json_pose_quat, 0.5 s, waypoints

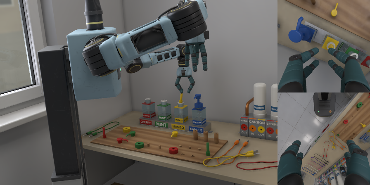R 411 -18 1257, 0 0 -100, 0 100 0, 112, tips 19 -66 131, 19 66 131, -19 66 131, -19 -66 131. L 481 556 1020, 0 0 -100, -96 27 0, 22, tips 18 18 130, 19 -20 131, -19 -20 131, -19 20 131. Base. Camera 112 -1282 1482, 6 97 -24, 99 -8 -8
{"right": {"position": [0.411, -0.018, 1.257], "rotation": [0.001, 0.000, -1.000, 0.001], "gripper": 0.112, "thumb": [0.019, -0.066, 0.131], "index": [0.019, 0.066, 0.131], "middle": [-0.019, 0.066, 0.131], "ring": [-0.019, -0.066, 0.131]}, "left": {"position": [0.481, 0.556, 1.020], "rotation": [0.001, 0.604, -0.797, -0.001], "gripper": 0.022, "thumb": [0.018, 0.018, 0.130], "index": [0.019, -0.020, 0.131], "middle": [-0.019, -0.020, 0.131], "ring": [-0.019, 0.020, 0.131]}, "base": [0.000, 0.000, 0.000]}

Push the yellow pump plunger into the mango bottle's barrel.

{"left": {"position": [0.478, 0.567, 1.019], "rotation": [0.001, 0.603, -0.798, -0.001], "gripper": 0.026, "thumb": [0.019, 0.022, 0.132], "middle": [-0.019, -0.019, 0.131]}}
